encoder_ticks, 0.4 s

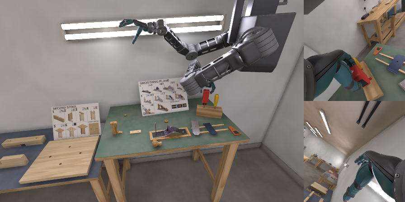R joints 67 -2 -43 78 1 -45 37, 720 127 648, 75 34 -57, 52 24 82, 96, tips 15 -12 123, 21 106 124, 4 106 125, -13 107 122. L joints 54 9 -89 105 91 -91 -81, 198 -64 213, 0 4 -100, 100 4 0, 56, tips 15 -11 125, 23 -83 126, 6 -82 126, -10 -40 66. Torso joints 597. Base. Camera 285 990 680, 29 -83 -47, -95 -30 -5
2806,2021,1558,2941,2059,1537,2472,96,15,-12,123,21,106,124,4,106,125,-13,107,122,2665,2153,1032,3243,3087,1012,1130,56,15,-11,125,23,-83,126,6,-82,126,-10,-40,66,597,0,0,2048

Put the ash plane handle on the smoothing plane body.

2806,2021,1558,2941,2059,1537,2472,96,15,-12,123,21,106,124,4,106,125,-13,107,122,2670,2153,1040,3253,3095,1005,1140,56,15,-11,125,23,-82,126,7,-83,126,-10,-40,66,597,0,0,2048
